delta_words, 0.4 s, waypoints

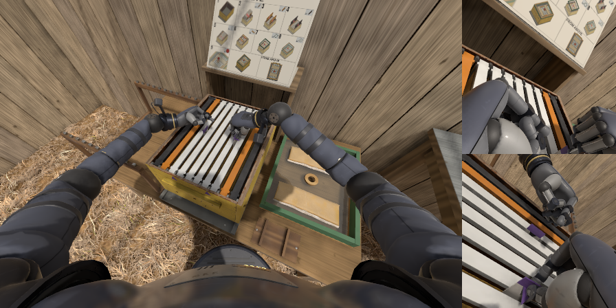R 20 514 465, -17 97 15, -86 -22 46, 0, tips 15 41 124, 17 51 125, 6 45 63, -10 43 56, -22 42 51. L -81 472 509, 94 21 -28, -29 0 -96, 0, tips 21 -44 80, 18 -48 125, 6 -43 75, -10 -40 66, -22 -39 60. Base. Head 0 54. Camera 808, 0 81 58, 100 0 0

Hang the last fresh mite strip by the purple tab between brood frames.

R down 2 tipaway 0t504521491i504482492m500500500r500500500l500500500 L left 2 tipaway 0t500500500i500500500m500500500r500500500l501500501 B500500500
